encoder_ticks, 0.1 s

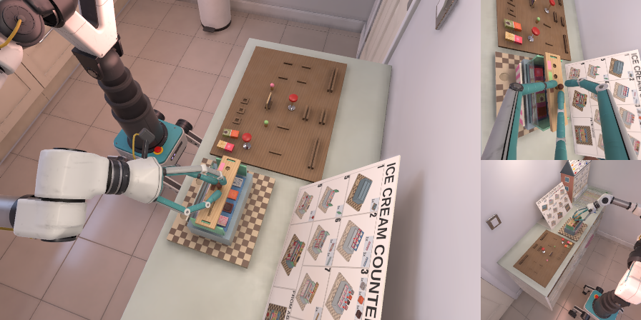R joints 32 82 -22 103 -74 53 -149, 603 -327 1014, 59 48 -65, 80 -48 37, 19, tips 0 -15 199, 14 8 200, -14 8 200. Torso joints 296. Base. Camera 776 -541 1615, -22 43 -88, 92 40 -4
2417,2981,1800,3215,1210,2648,358,19,0,-15,199,14,8,200,-14,8,200,296,0,0,2048

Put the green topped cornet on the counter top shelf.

2414,2998,1804,3219,1222,2654,360,19,0,-16,200,14,8,200,-13,8,200,296,0,0,2048
